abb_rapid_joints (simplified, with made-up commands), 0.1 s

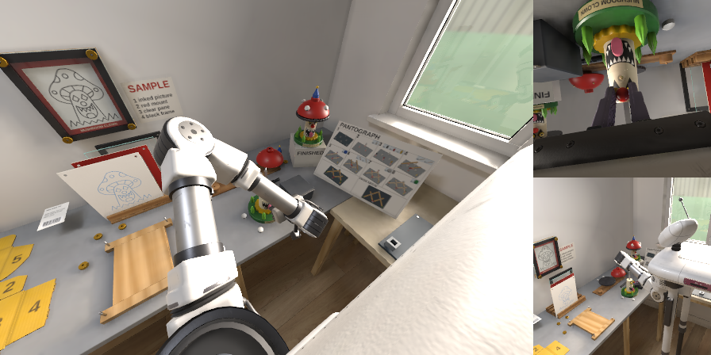R joints 5 114 122 133 135 98 32, 603 -298 889, 87 -3 -49, 0 100 -7, 19. Torso joints 618. Base. Head -31 43. Camera 241 -43 1415, 63 -38 -68, -52 -85 0
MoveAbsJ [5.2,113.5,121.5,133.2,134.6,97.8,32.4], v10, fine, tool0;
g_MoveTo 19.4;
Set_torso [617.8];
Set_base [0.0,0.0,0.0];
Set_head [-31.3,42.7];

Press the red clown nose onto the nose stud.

MoveAbsJ [5.3,113.5,121.5,133.2,134.5,97.9,32.3], v10, fine, tool0;
g_MoveTo 0.2;
Set_base [0.1,0.0,0.0];
